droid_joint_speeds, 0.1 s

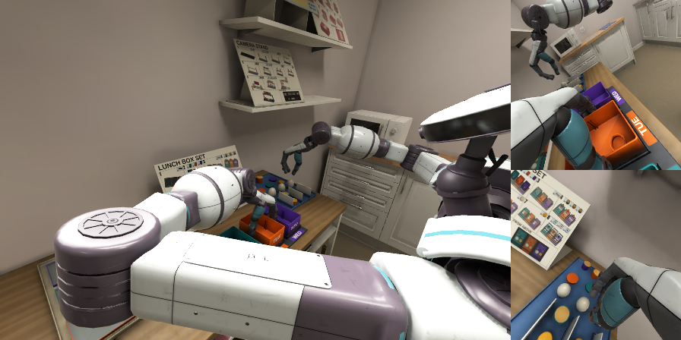R joints 100 70 -65 108 65 -69 36, 751 -391 153, -1 0 -100, 100 5 -1, 17, tips 22 39 153, 34 77 154, 9 77 154. L joints 123 41 -103 113 103 -44 -23, 616 -19 81, 0 -1 -100, -5 100 -1, 94, tips 21 -1 153, 34 -115 155, 9 -115 154. Torso joints 418. Base. Camera 178 552 628, 60 -69 -41, -73 -68 7

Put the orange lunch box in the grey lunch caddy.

[0.02, 0.00, 0.01, 0.00, 0.01, -0.02, 0.00, 0.85, 0.000, 0.000, 0.000, 0.000, 0.000, 0.000, 0.000, 0.000, 0.000, 0.01, 0.00, -0.04, 0.00, 0.00, 0.03, -0.02, 0.33, 0.000, 0.000, 0.000, 0.000, 0.000, 0.000, 0.000, 0.000, 0.000, -0.007, 0.000, 0.000, 0.00]
